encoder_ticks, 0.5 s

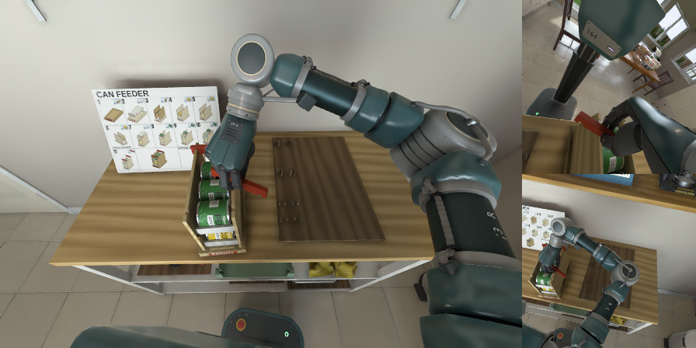R joints 89 13 -76 94 125 -95 -79, 370 99 1104, 2 5 -100, -97 26 -1, 6, tips 15 36 124, 24 57 125, 7 57 125, -10 42 56, -22 42 51. Torso joints 731. Base. Head 9 52. Camera 129 10 1445, 61 10 -79, 16 -99 0
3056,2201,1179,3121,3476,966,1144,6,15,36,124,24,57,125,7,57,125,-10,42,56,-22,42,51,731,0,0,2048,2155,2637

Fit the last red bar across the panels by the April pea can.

3050,2004,1153,3031,3473,855,995,0,17,53,118,22,48,122,6,48,121,-10,41,57,-21,42,50,734,0,0,2048,2155,2637
